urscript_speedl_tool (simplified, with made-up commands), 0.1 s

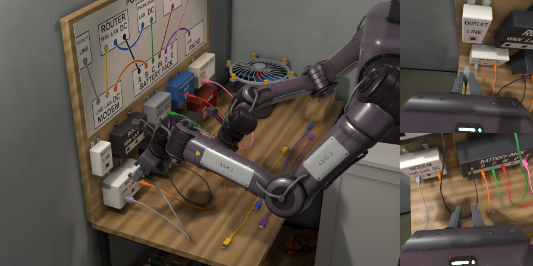R 16 940 1448, -47 82 31, 56 0 83, 24. L -176 889 1296, -51 82 25, 43 -1 90, 14. Base. Camera 1085, 0 50 86, 100 1 0

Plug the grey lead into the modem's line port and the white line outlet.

right: speedl(in_tool([0.000, -0.003, 0.000, -0.24, 0.04, 0.29]), a=5)
right: rq_move(200)
left: speedl(in_tool([0.122, 0.037, 0.087, 0.03, 0.02, -0.03]), a=5)
left: rq_move(255)
set_base([0.000, 0.000, 0.00])
